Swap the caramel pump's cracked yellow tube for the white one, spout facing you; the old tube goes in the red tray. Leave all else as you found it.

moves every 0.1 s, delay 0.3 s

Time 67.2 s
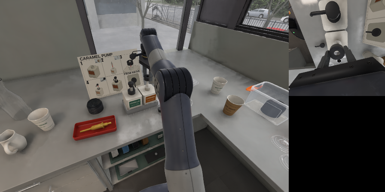C540 R502594407500600500443500582046e519546324 E490540

R500502499500494500500
R501506499500489500500
R501509499500485501500
R501510499500482500500
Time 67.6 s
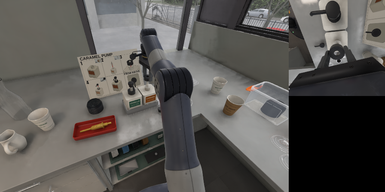C540 R502594407500600500440500580046e519546324 E490540

R501510500500481500500
R500511499500481500500
R501511499500481500500
R501510499500481500500
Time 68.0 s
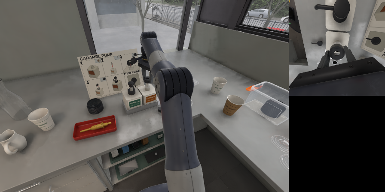C540 R502598407500600500426500567046e519546324 E490540

R501510499500481500500
R500509499500481500500
R500507499500482500500
R501507499500482500500
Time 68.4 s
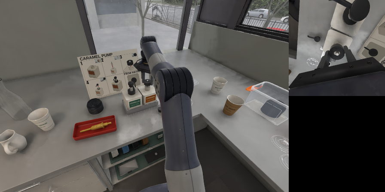C540 R502603407500600500408500539046e519546324 E490540

R501507499500483500500
R501506499500489500500
R500506499
R500504499
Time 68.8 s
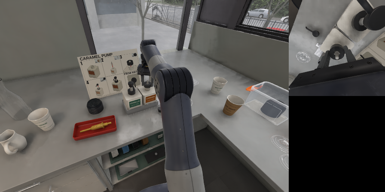C540 R502607407500600499401500512046e519546324 E490540

R501500499500500500500
R501500499
hold
R501500499500504500500
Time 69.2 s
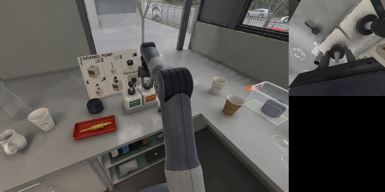C540 R502609407500600500400500505046e519546324 E490540

R501500499500523500500
R501500499500543500500
R501500499500553500500
R501500499500555500500
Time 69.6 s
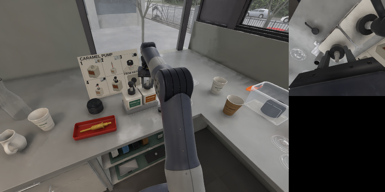C540 R502609407500600499400500507046e519546324 E490540

R501500499500555500500
R500500499500554500500
R500500499500554500500
R501500499500555500500
